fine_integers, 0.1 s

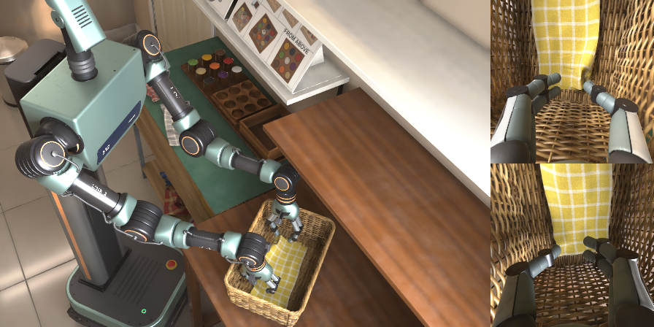R 633 -110 69, 13 14 -98, 99 -1 13, 33, tips 0 -26 145, 12 25 146, -12 24 146. L 633 84 69, 12 -19 -97, -99 0 -12, 34, tips 0 26 146, 12 -25 146, -12 -25 147. Base. Camera 841 -826 1484, -24 61 -76, 92 39 3
63301,-10959,6850,-21982,-22074,-3031,3332,0,-2591,14512,1151,2461,14650,-1151,2442,14647,63329,8445,6851,21560,-21922,3416,3372,0,2600,14557,1151,-2473,14638,-1151,-2490,14661,0,0,0

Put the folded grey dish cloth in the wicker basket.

63918,-10923,8963,-22061,-22451,-4004,3383,0,-2618,14508,1151,2489,14643,-1152,2469,14641,63899,8501,8972,21426,-22073,4773,3428,0,2624,14554,1151,-2507,14632,-1152,-2531,14656,2,-8,-2
